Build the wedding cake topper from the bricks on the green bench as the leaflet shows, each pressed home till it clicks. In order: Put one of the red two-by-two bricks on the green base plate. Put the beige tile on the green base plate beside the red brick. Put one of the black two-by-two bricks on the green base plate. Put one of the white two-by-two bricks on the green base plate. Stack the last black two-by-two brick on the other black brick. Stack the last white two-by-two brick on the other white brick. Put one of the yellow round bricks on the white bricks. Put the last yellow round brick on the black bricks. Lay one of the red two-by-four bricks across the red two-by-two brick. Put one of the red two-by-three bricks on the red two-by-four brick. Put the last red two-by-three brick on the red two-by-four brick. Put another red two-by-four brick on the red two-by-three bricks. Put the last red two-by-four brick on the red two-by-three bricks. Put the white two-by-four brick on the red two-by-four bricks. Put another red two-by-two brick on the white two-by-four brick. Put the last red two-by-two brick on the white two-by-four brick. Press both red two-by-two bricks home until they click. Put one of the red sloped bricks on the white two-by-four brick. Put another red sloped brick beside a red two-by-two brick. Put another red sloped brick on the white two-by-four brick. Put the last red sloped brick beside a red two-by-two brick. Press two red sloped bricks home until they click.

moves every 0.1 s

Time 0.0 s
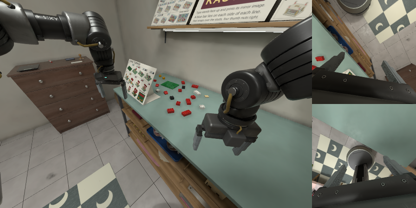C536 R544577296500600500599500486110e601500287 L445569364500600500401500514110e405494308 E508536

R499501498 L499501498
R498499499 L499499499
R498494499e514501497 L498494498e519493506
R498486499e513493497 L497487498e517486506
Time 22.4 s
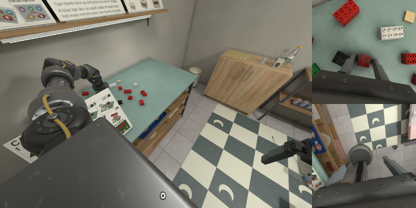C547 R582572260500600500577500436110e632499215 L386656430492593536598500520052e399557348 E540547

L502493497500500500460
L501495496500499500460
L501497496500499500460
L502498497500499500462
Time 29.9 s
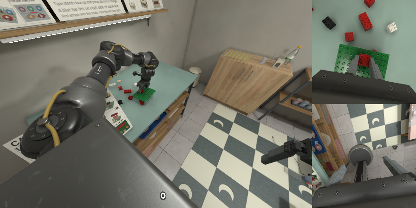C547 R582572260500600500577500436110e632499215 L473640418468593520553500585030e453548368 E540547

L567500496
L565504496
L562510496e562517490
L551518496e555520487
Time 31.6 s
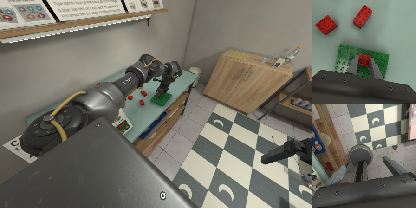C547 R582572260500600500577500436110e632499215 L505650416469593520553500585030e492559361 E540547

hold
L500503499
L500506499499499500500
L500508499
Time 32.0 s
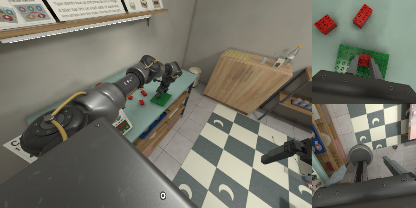C547 R582572260500600500577500436110e632499215 L505652417468593519552500585030e493560360 E540547

L500508498
L499508499
L500508498
L500507498
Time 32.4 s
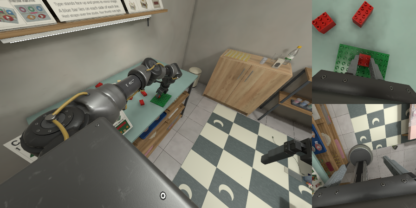C547 R582572260500600500577500436110e632499215 L505653417468593520552500585030e495563360 E540547

hold
hold
L500503498
L500501498500500500510
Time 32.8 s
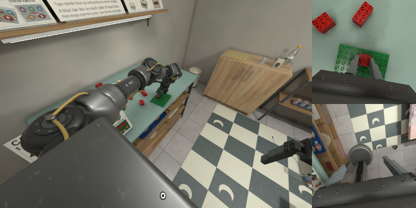C547 R581572260500600500577500436110e632499215 L505653417468593519552500585030e495563360 E540547

L500500498
hold
hold
L500499498
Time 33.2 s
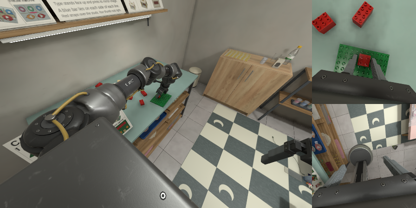C547 R582572260500600500577500436110e632499215 L505653417468593520552500585040e494562360 E540547

L501492497
L499483497500500500512
L487471496499502500500
L471467496498505500500
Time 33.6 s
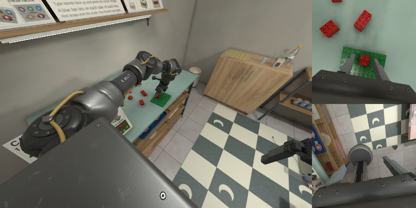C547 R581572260500600500577500436110e632499215 L502645416469593520554500584052e489557362 E540547

L454475496497508499500
L443489497497509499500
L437498497497509499500
L439500498497510498500
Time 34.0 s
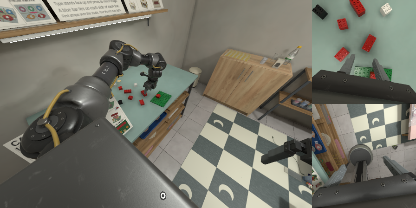C547 R582572260500600500577500436110e632499215 L480640416473594520564502577052e463547368 E540547

L438499497496510498500e427494497
L439499497497510499500
L439499497497510499500
L439500497498510499500
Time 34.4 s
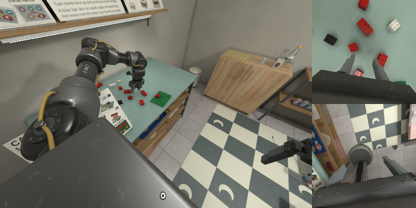C547 R582572260500600500577500436110e632499215 L455640416477595520574503567052e436544366 E540547

L438499498498510499500
L438499497498510499500e441511478
L439499497498509499500
L439499497498509499500
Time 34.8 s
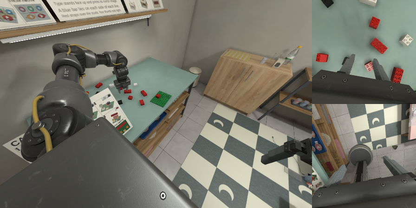C547 R582572260500600500577500436110e632499215 L431640415482596520583504556052e413546357 E540547

L440499497498510499500
L441498497498510499500
L449499497499508499500
L460499497499507499500
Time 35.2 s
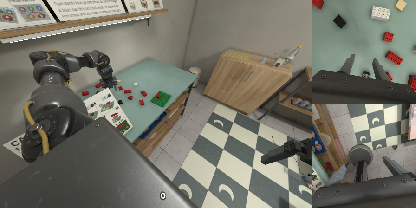C547 R582572260500600500577500436110e632499215 L408639415486597520589503545052e398549347 E540547

L473499497499505499500
L483499497499503500500
L493500497
L498500497500500500500
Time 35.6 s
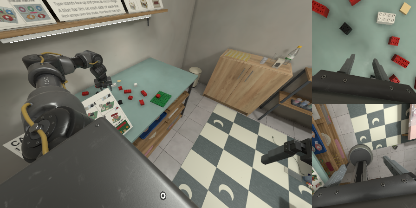C547 R582572260500600500577500436110e632499215 L401639415487597520591503541052e394551344 E540547

hold
hold
L503501497
B503500500
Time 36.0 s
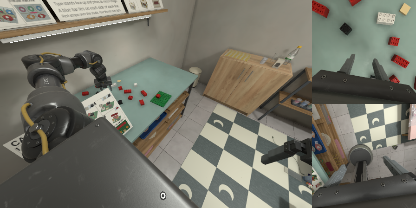C547 R582572260500600500577500436110e632499215 L401639415488597520591503541052e393551343 E540547

B511500501
B522500502
B534500503
B546500504
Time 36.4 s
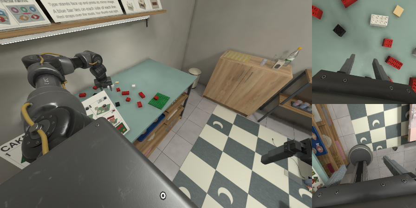C547 R582572260501600501577500436110e633499216 L401639415488597521591502541052e394551345 E540547

B556500507
B563501508
B567501506
B569500505
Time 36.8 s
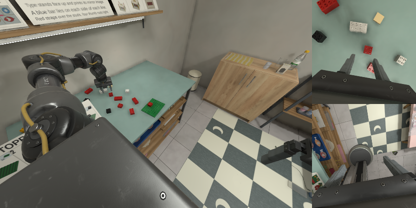C547 R582572260500600500577500436110e630499212 L401639415488597520591503541052e391551341 E540547

B570500504
B568500505
B564500507
B556500505
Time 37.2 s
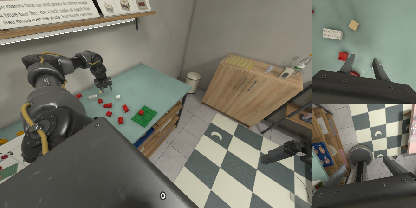C547 R581572260500600500577500436110e629499211 L401639414487597520591503541052e391551341 E540547

B548500505
B538500504
B526500503
B515500501
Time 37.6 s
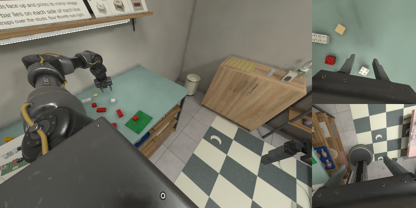C547 R582572260500600500577500436110e632499214 L401639414487597520591503541052e393551343 E540547

hold
hold
hold
hold
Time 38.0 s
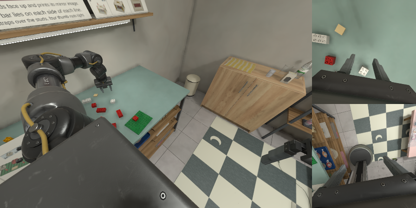C547 R582572260500600500577500436110e633499215 L401639415488597520591503541052e394551344 E540547

hold
hold
hold
hold
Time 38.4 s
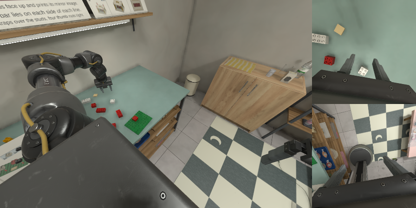C547 R582572260500600500577500436110e632499214 L401639415488597520591503541052e393551343 E540547

R500501498 L491501502
L479503508
L463502511498506499500
L453500510497512497500
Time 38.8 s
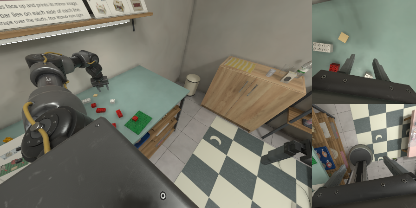C547 R581572260500600500577500436110e632499215 L390640419490598519593503537052e395551345 E540547

L450502508498513496500
L454505506501510496500
L462503499502511498500e529524520
L470498491502514500500
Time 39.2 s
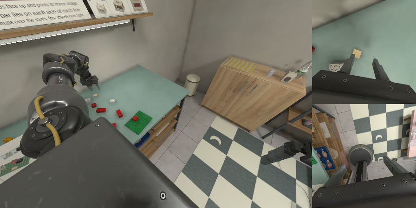C547 R581572260500600500577500436110e632499215 L373642422497598519597498523052e402554350 E540547

L483499487501512501500
L493505488501507502500
L502507491
L505504492
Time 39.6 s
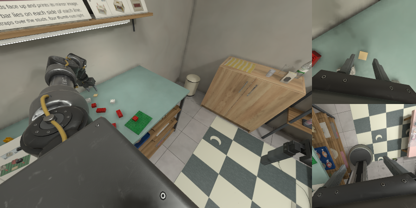C547 R581572260500600500577500436110e632499215 L367644421498598520599500511052e402557350 E540547

hold
hold
hold
R502501499
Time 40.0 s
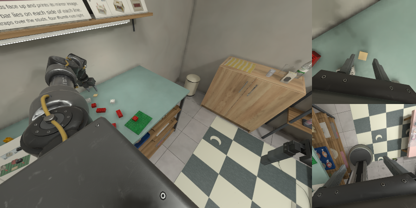C547 R581572260500600500577500436110e632499215 L367644421498598520599500511052e402557350 E540547

L505498492
L506498492
hold
L506497491
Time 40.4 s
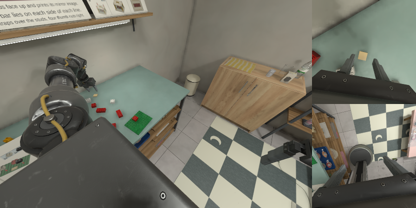C547 R581572260500600500577500436110e632500215 L367644421498598520599500511052e402557350 E540547

hold
hold
hold
L504504493501500500500
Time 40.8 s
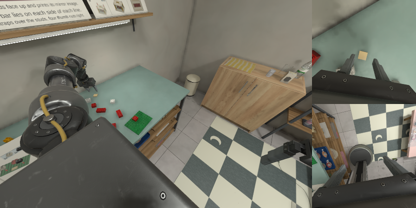C547 R581572260500600500577500436110e632500215 L368645421498598520599500511052e402556350 E540547

L503512493502502500500
L503518493
L503519494
L505515495
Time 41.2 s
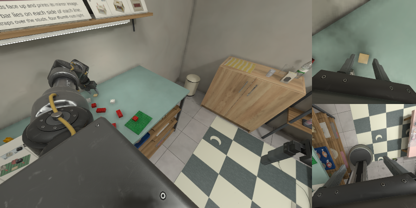C547 R582572260500600500577500436110e632500215 L367652422499598521600499509052e403561350 E540547

L506510494
L507505493e509523502
L505503492501499500500e507521501
L505501492
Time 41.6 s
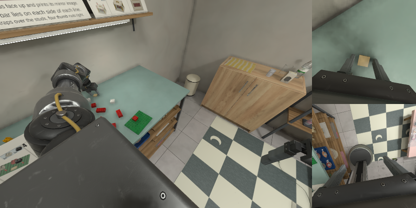C547 R581572260500600500577500436110e632499215 L367656422499598520600499509052e405564351 E540547

L506499492
hold
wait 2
L506497492
hold
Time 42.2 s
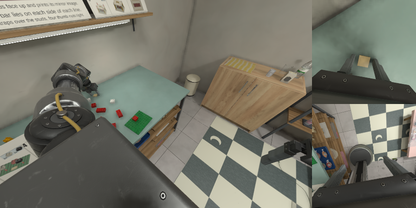C547 R581572260500600500577500436110e632499215 L367657422499598520600499509052e405565351 E540547

L506498492
hold
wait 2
L506494493
L506492492501499500460
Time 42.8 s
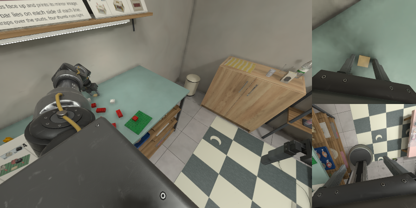C547 R581572260500600500577500436110e632499215 L367657422499598520600499509052e405565351 E540547

L506491492501499500460
L506492492501500500460
L506494492501500500462
hold
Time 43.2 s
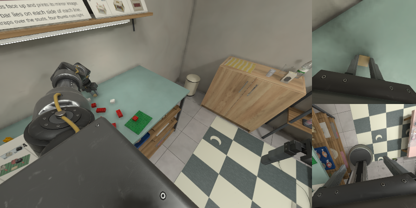C547 R581572260500600500577500436110e632499215 L367656422499598520600499508031e404564351 E540547

hold
hold
hold
hold
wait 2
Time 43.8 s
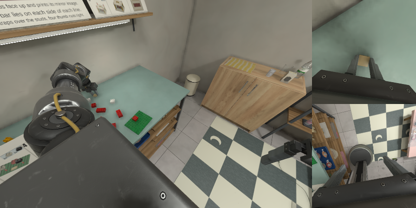C547 R581572260500600500577500436110e632499215 L367656422499598520600499508031e404564351 E540547

L506487492
L507478490501500500500
L516468483500505500500e493489497
L527465475497510499500e489485492
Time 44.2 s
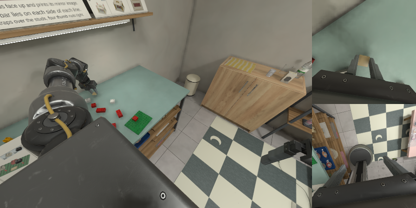C547 R581572260500600500577500436110e632499214 L370648420500598520600500503031e401558349 E540547

L541474467494519499500e484489488
L551489461493528499500
L557499457493538501500
L559502455493544502500
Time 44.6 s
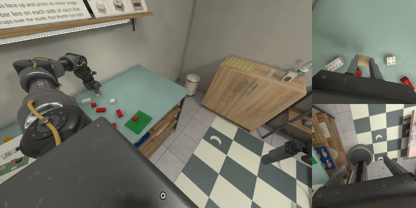C547 R582572260500600500577500436110e632499214 L388642407505599512593500463031e388553338 E540547

L559502456494545502500
L559501458495544501500
L560501459496541500500
L561501461497539499500
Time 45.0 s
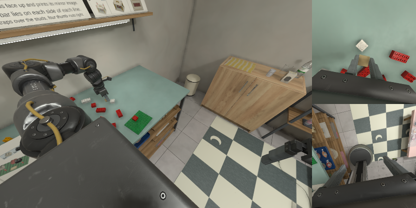C547 R581572260500600500577500436110e632499214 L410642392507600505557500418031e384553334 E540547

L561501462497536498500
L562501463498535498500
L562501464498533497500
L562502463498532497500
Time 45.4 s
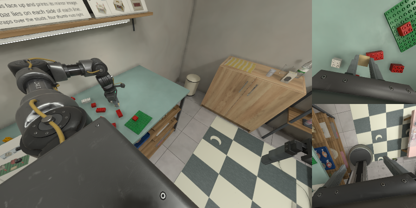C547 R581572260500600500577500436110e632499214 L433642379510600500513498401031e387553337 E540547

L562502461498530497500
L561502460499528497500
L560503460499526496500
L560504460499524496500e525502522
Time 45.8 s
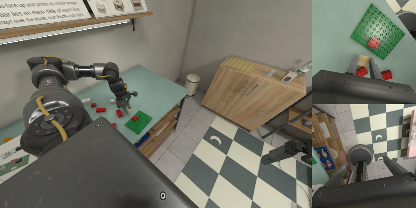C547 R581572260500600500577500436110e632499214 L456642364513599495475499403031e395553345 E540547

L560506459498523496500e530501524
L558507460499522497500e535505524
L550511464499519497500e531510519
L541515470499514497500e526511514
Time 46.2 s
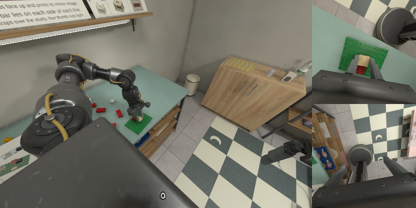C547 R581572260500600500577500436110e632499215 L476646350515598491449499414031e411555356 E540547

L528517479499509498500e514511507
L516517487499505499500e504509502
L507512494e493506497
L503507497500501500500
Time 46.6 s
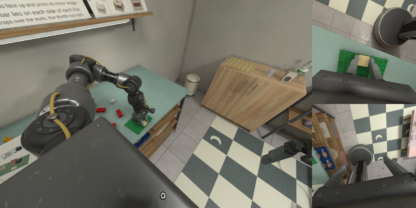C547 R581572260500600500577500436110e632499214 L482652346515598489444499417031e419558360 E540547

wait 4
L501500499
hold
L501500500
hold
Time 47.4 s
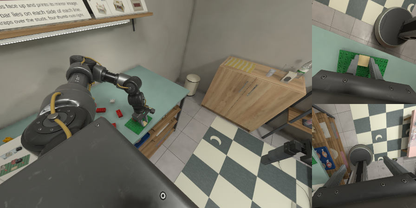C547 R581572260500600500577500436110e632499215 L482652346515598489444500417031e420559360 E540547

L502500499
hold
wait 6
L500500497499500499500
L498500496
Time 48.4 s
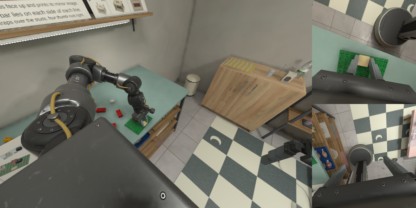C547 R581572260500600500577500436110e632499215 L482652346516598488444499417031e419559360 E540547

L498502497499499499500
L500504498
L501506498
L502506498
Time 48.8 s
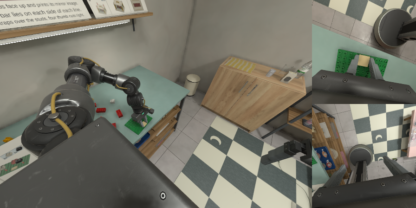C547 R581572260500600500577500436110e632499215 L481653345517598488444499417031e418559359 E540547

L501506498
L501507499
hold
L500508499
L500508499499500501500
